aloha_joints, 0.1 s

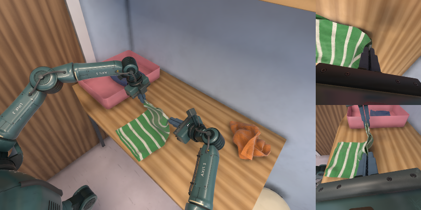R joints 84 30 -69 57 -48 69 -79, 622 -79 909, 10 90 -42, 97 0 23, 2. L joints 118 12 -124 51 -53 75 120, 634 119 888, 20 -10 -98, 98 0 20, 3. Torso joints 180. Base. Camera 252 -340 1475, 50 47 -72, 70 -72 2
[2.060, 0.209, -2.166, 0.896, -0.918, 1.312, 2.092, 0.02, 1.472, 0.528, -1.197, 0.995, -0.831, 1.209, -1.377, 0.02, 0.180, 0.000, 0.000, 0.000]

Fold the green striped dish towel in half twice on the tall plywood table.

[2.118, 0.239, -2.160, 0.965, -0.907, 1.346, 2.122, 0.00, 1.548, 0.570, -1.244, 1.098, -0.877, 1.215, -1.234, 0.02, 0.181, 0.000, 0.000, 0.000]
